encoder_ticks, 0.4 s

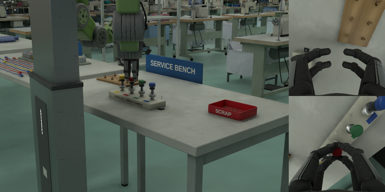R joints -61 -8 57 60 127 139 -43, 291 178 922, 0 0 -100, -63 -78 0, 0, tips 20 -2 145, 18 5 147, -18 3 145, -18 -3 145. L joints 32 -26 69 67 56 -143 -132, 391 395 929, 0 0 -100, 91 41 0, 28, tips 19 22 130, 18 -22 131, -18 -22 131, -18 22 130. Torso joints 774. Base. Camera -567 -1415 1313, 49 84 -25, 86 -50 0
1356,1957,2695,2729,3488,3630,1554,0,20,-2,145,18,5,147,-18,3,145,-18,-3,145,2415,1757,2827,2815,2685,423,545,28,19,22,130,18,-22,131,-18,-22,131,-18,22,130,774,0,0,2048

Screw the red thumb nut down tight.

1357,2002,2591,2820,3435,3701,2097,0,18,25,126,18,-38,113,-18,-34,115,-18,34,115,2415,1755,2828,2816,2685,423,546,29,19,22,131,18,-22,131,-18,-22,131,-18,22,130,774,0,0,2048
